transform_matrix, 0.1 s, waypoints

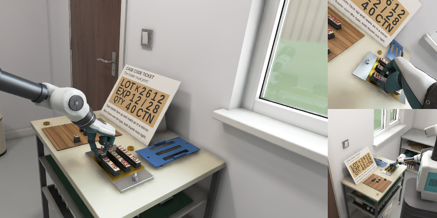R 319 -627 53, 0 0 -100, 94 -34 0, 4, tips 15 33 124, 16 60 125, 7 45 63, -10 43 56, -22 42 51. Base. Camera -184 -1095 458, 85 42 -33, 48 -87 11
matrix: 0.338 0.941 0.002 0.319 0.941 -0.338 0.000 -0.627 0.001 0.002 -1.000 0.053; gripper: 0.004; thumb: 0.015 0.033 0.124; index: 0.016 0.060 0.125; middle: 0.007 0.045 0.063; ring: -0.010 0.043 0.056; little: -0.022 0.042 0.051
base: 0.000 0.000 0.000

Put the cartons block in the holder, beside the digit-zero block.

matrix: 0.341 0.940 0.001 0.319 0.940 -0.341 -0.002 -0.630 -0.002 0.001 -1.000 0.044; gripper: 0.000; thumb: 0.016 0.045 0.121; index: 0.018 0.049 0.121; little: -0.021 0.041 0.051
base: 0.000 0.000 0.001
